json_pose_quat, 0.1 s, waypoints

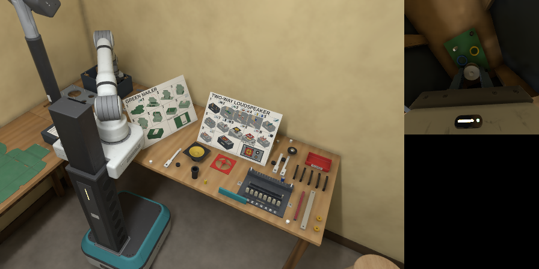R 585 365 839, 0 -1 -100, 89 -45 0, 35. Base. Camera -787 -756 2012, 69 24 -68, 37 -93 5
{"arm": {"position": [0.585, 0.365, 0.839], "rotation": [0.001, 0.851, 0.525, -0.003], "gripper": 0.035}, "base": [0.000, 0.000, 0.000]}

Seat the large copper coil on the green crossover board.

{"arm": {"rotation": [-0.001, 0.855, 0.519, -0.004], "gripper": 0.045}}
